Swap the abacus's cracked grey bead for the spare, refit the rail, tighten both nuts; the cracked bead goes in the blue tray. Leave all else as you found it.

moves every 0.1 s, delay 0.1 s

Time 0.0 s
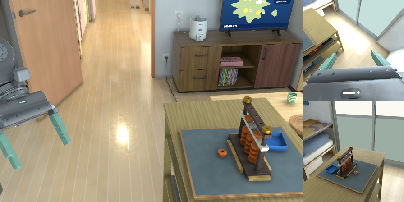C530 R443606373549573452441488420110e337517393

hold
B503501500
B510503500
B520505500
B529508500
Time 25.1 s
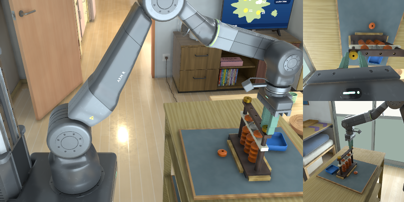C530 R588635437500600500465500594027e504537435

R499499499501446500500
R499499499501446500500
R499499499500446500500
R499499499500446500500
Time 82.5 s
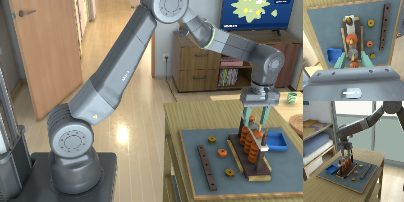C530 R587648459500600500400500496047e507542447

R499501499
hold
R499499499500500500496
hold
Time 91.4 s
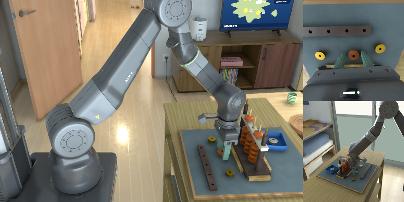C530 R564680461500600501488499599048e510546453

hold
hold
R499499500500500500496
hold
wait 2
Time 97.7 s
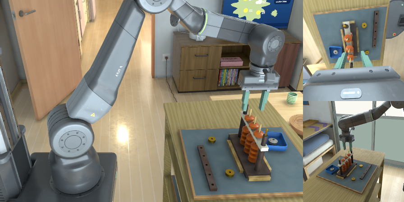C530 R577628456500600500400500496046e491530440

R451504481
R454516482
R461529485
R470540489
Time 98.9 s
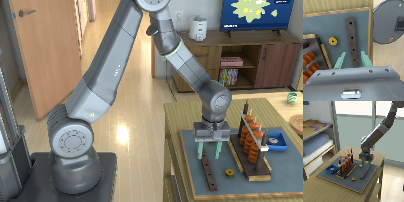C530 R547672445500600500400500496046e499535443

R499500499
hold
hold
R499508500500499499496
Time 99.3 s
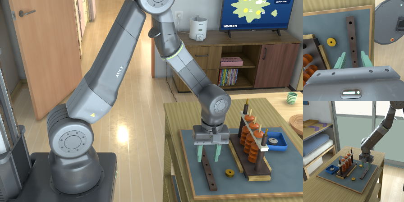C530 R547673445500600500400500496046e499535443

R499516499
R499518499500499500500
R499515500
R500508500500500500496
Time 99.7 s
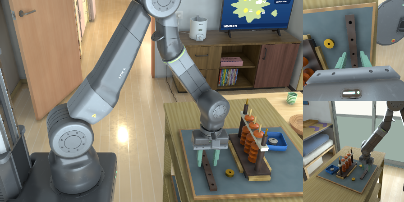C530 R547679445500600500400500494042e504539445

hold
hold
hold
hold
hold
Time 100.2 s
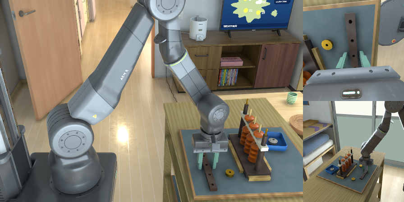C530 R547681445500600500400500494038e505540446

R499499500500500500480
hold
hold
R499500499
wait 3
R499499500500500500493
R499499500500500500504
hold
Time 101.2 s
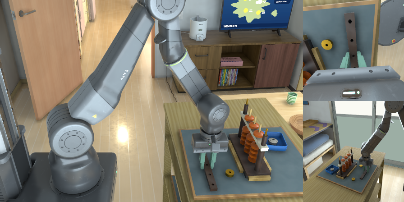C530 R547681445500600500400500494022e505540446

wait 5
R499489499
R499477499
R498465499
R499456500
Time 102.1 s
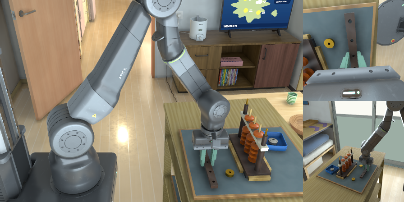C530 R547674445500600500400500494022e498534443

R500451500
R502450500
R505450502
R508451503
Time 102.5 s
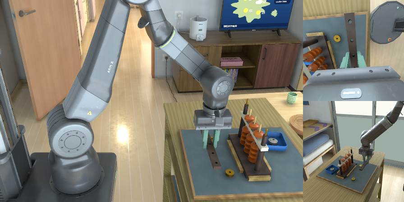C530 R548652445500600500400500494022e483526437

R514454505
R520458507
R529465511
R537475514
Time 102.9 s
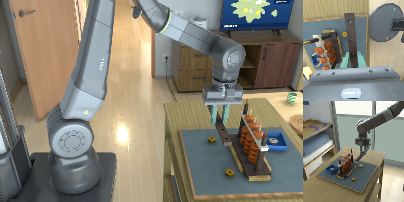C530 R556632448500600500400500494022e480524436

R542487516
R545496517500501499500
R544502517
R540506515
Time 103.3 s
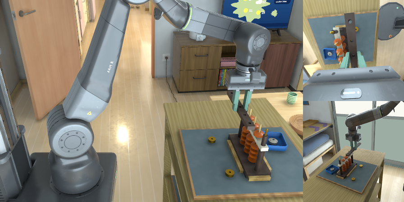C530 R575628455500600500400500495022e494532441

R528509511
R516509506
R506505502
hold
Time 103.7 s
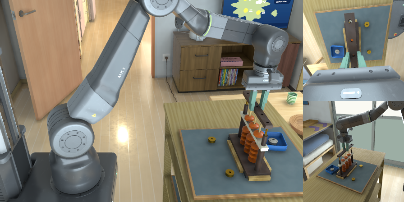C530 R586632459500600500400500495022e502537444

hold
hold
hold
R499501499
R499503500
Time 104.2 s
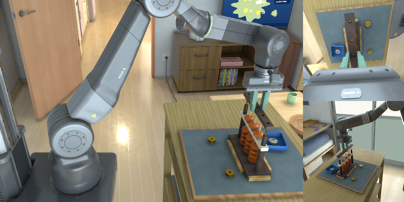C530 R586632459501600500400501495022e502537444

R499504500
R499505500
R499505499
R499504499
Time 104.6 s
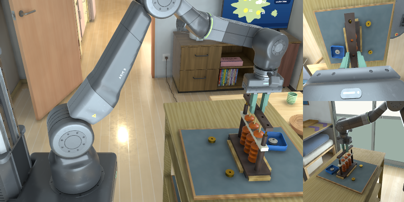C530 R587634460501600500400501495022e503538445

R499504499
R499505499
R499505499
R498504499
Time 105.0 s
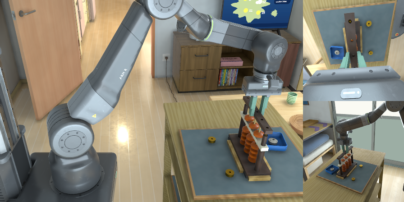C530 R587637459501600500400501495022e504539445

R498504500
R499504500
R499504499
R499504499
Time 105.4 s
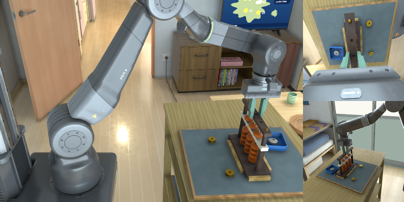C530 R586639460500600500400500495022e504539445

hold
hold
R499500500500500500513
hold
hold
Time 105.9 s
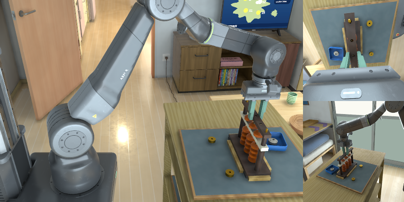C530 R586640460500600500400500495022e504539446

hold
R499497499
R499489499
R498479498500502500515
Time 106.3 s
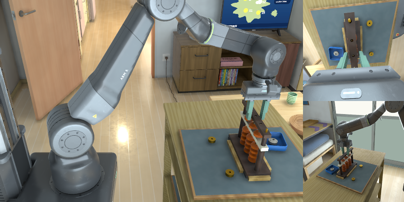C530 R586639460500600500400500495035e504539445

R492473490500510500500
R485473482500521500500
R481481479501533500500
R480492478501542500500
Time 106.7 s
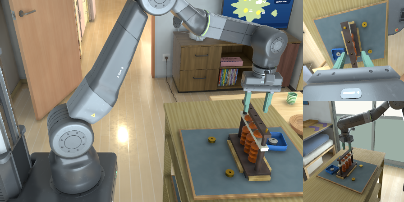C530 R582629455501600500402501518050e496533441

R477500474500545501500
R474505470500545501500
R476516473500544500500
R480527478500539500500
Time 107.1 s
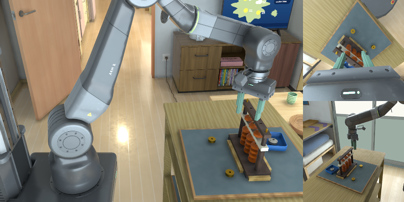C530 R572630443500600501436500577050e489528435

R485537484500523500500
R489543488
R493546492
R495547495
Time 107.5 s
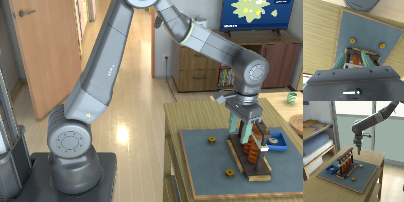C530 R566647436500600501460500592050e495531435

R497546497499500500500
R498543498
R498533500500500500500
R499521500
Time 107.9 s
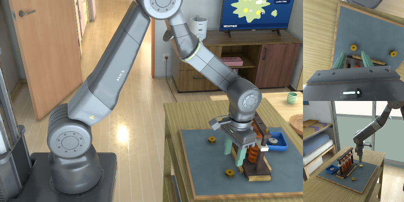C530 R565668435500600500460500592050e506539437

R499509500
hold
R499499500
hold
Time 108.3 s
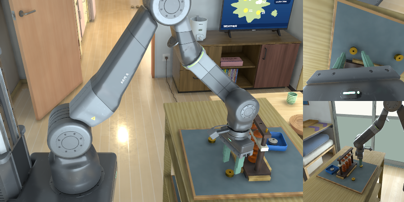C530 R565671435500600500460500592050e508540438

R499500499500500500491
R499505499
R499511500
R499514500
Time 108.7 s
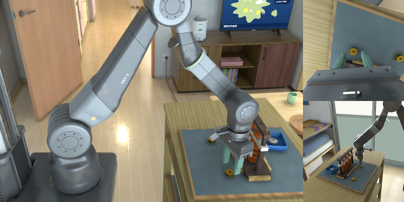C530 R565674435500600500460500592041e509541438

R499514500
R499512499
R499509499
R499504500
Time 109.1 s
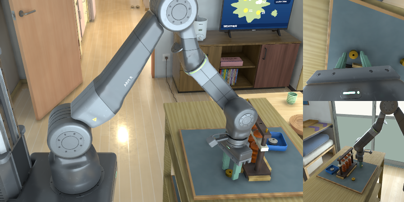C530 R565680435500600500460500592041e513544439

R499501500
hold
hold
R499499500500500500482
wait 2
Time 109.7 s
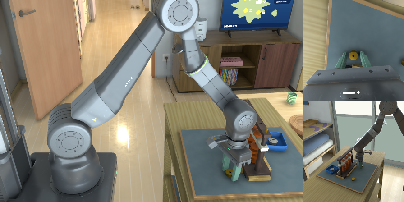C530 R565680435500600500460500592041e513545439

hold
hold
hold
R500488499500500500494
R500475499
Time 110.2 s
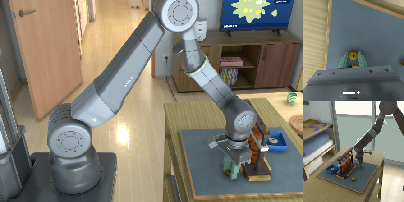C530 R565680435500600500460500592027e512544439

R499461500
R499452500
R500447499
R502447499
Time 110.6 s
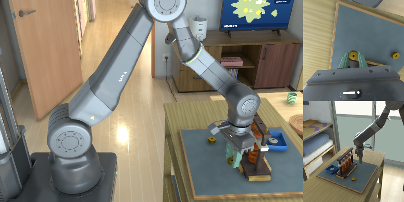C530 R565661435500600500460500592027e500534436

R504447500
R506449500500498500500
R508457500500485500500
R510467500500471500500
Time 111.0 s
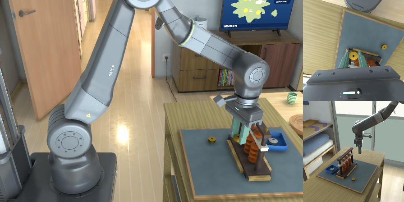C530 R568639435500600500456500590027e490528433

R510476501500460500500
R510484501500454500500
R511489500500451500500
R512492500500450500500
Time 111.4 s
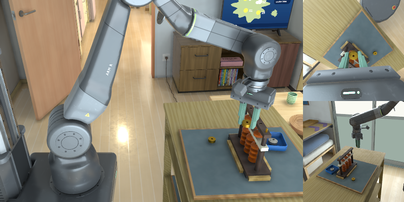C530 R572629436500600500411500546027e491528433

R513495501501450499500
R514498501500450499500
R513500500500450499500
R511500501500450500500
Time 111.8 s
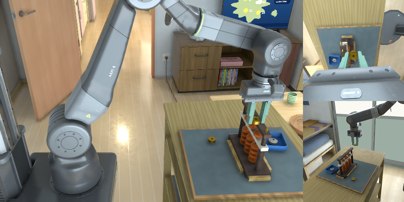C530 R579628436500600500404500471027e495531433

R509500500500450500500
R509501500500450499500
R512503501500451499500
R514506501500454500500
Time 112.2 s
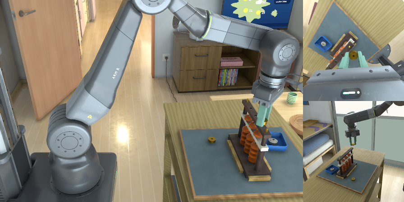C530 R584628436500600500451500413027e499533434

R510507500500464500500
R503506500500476499500
R500502500500488499500
R499500500500496500500
